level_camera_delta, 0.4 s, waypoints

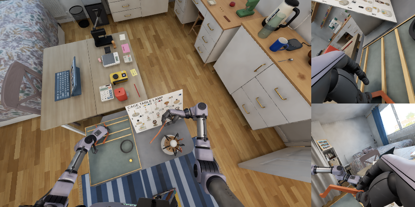R 56 717 147, -66 39 -64, -75 -25 62, 0, tips 15 39 123, 21 53 125, 5 53 124, -12 43 56, -28 40 51. L -394 953 130, -10 96 25, -67 12 -73, 6, tips 15 -32 124, 22 -61 125, 5 -43 74, -11 -40 66, -27 -38 60. Base. Head 5 69. Camera 1006, 0 93 36, 100 0 0

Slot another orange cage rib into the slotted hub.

R500500500t503524489i499485493m500490495r500500500l500500500 L492527504500512499501t500499500i500501500m500500500r500500500l500500500 B500500500
